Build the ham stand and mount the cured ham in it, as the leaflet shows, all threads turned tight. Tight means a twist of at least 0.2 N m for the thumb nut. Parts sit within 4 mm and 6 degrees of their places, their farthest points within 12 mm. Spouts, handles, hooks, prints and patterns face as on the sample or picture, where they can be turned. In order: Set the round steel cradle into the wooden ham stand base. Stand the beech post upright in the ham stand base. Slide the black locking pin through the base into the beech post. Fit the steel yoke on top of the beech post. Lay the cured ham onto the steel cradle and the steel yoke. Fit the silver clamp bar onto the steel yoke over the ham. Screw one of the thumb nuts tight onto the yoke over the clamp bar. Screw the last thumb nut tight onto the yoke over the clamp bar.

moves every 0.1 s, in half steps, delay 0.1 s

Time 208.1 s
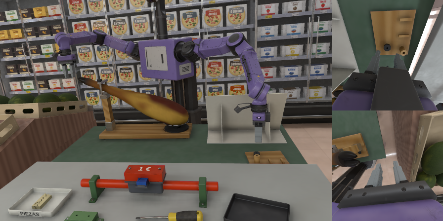C517 R351552649500600499402501519033e385498726 L592621517500600500469500405041e589521588

L496552498
L498536499
hold
hold
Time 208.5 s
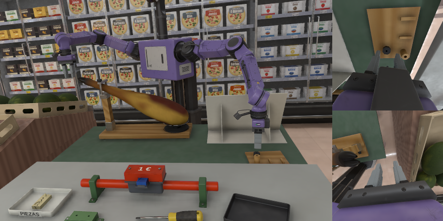C517 R351552649500600499402500519033e385498726 L592628517500600500469500405041e588525586

hold
hold
hold
hold
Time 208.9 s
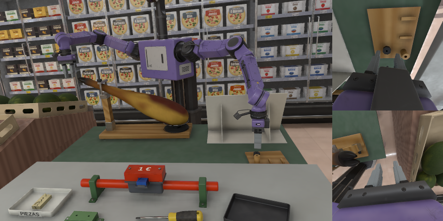C517 R351552649500600499402501519033e385498726 L591627517500600500469500405041e588525586

hold
L500500500
hold
L498500499
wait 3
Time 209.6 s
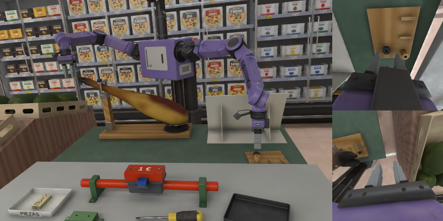C517 R351552649500600499402501519033e385498726 L591628517500600500469500405041e588525586

L499508502
L498518504
L498534506
L498544506
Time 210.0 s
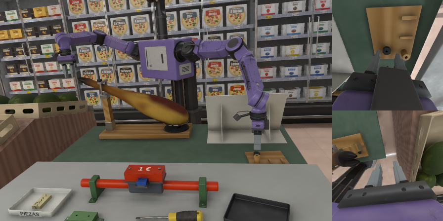C517 R351552649500600499402501519033e385498726 L591630517500600500469500405041e587527586

L498548504
L499546502498500499500
L499534502
L500524500
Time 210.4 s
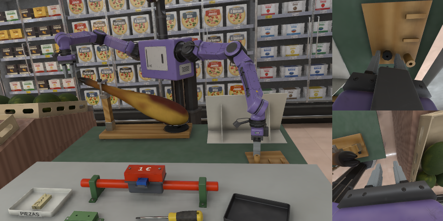C517 R351552649500600499402501519033e385498726 L591639518500600500469500405041e585531584

hold
hold
hold
L500500500500500500460
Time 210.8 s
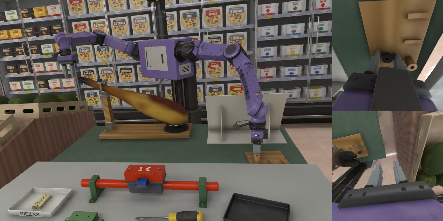C517 R351552649500600499402501519033e385498726 L591640518500600500469500405041e585532583

hold
hold
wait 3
L499488502
L499476502
